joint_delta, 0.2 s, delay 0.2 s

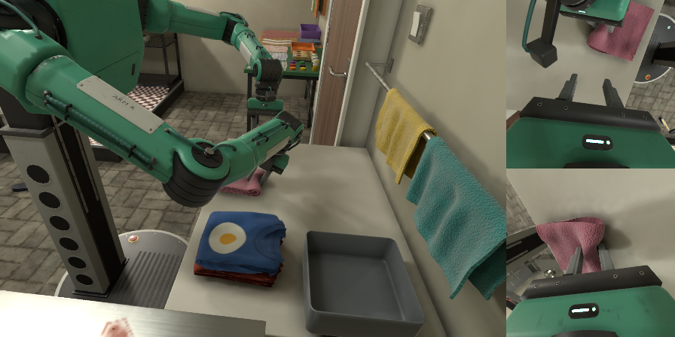R joints 60 10 -84 77 83 -91 -19, 497 36 21, -39 3 -92, 91 -10 -40, 29. L joints 72 47 -91 113 78 -70 -24, 509 158 112, 0 -21 -98, -100 -1 0, 50. Torso joints 686. Base. Camera 561 -733 571, -8 83 -55, 99 11 3

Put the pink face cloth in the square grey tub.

R491493511470532484475490 B500500500
